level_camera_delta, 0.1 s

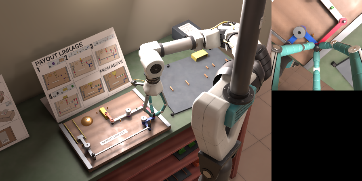R 20 1338 1230, 0 100 0, 68 0 73, 11, tips 0 -12 199, 9 6 199, -11 5 200. Base. Camera 1395, -3 70 72, 100 4 0

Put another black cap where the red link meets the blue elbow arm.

R500500500500500500503t500498500i501501500m498500500 B500500500
